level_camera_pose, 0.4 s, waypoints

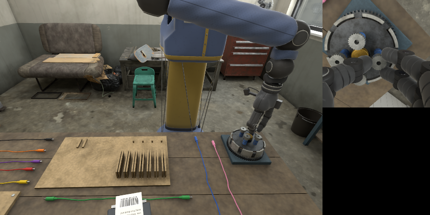R 398 460 527, 1 100 -1, 77 0 63, 11, tips 0 -17 176, 15 17 178, -15 16 178. Base. Camera 579, 1 57 82, 100 -1 0
R599615382501600499577500563011t500500500i500500500m500500500 B500500500

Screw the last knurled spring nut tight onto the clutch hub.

R599615382501600499600499491000t500507497i500493498m500494498
